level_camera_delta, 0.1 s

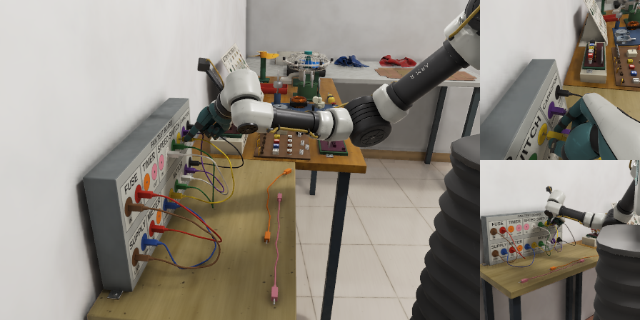R -126 358 923, -70 72 -4, 13 17 98, 1, tips 16 34 125, 16 57 126, 7 44 67, -10 42 59, -21 41 54. Base. Camera 532, 0 42 91, 100 0 0

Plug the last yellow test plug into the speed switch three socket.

R499500500500500500499t501512496i502488496m500500499r500500500l500500500 B500500500
